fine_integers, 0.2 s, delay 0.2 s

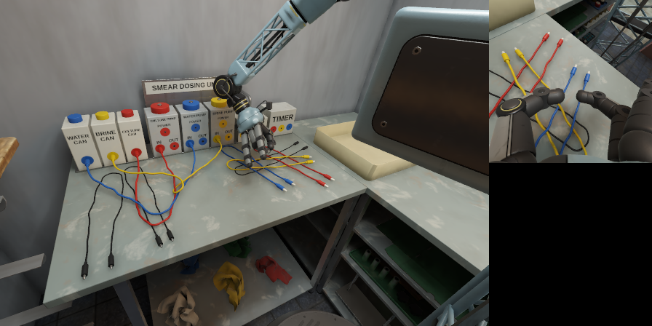R 569 -185 901, -69 -19 -70, -38 91 13, 19, tips 0 -22 157, 30 125 157, 0 20 160, -30 125 157. Camera 119 391 1332, 59 -58 -56, -67 -74 7
56894,-18486,90120,5271,-22823,417,1851,0,-2203,15746,3034,12484,15691,0,1979,15996,-3034,12465,15678

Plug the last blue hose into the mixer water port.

53504,-20440,87171,1426,-23942,-1421,1890,0,-2195,15751,3034,12572,15608,0,2038,15985,-3034,12464,15677
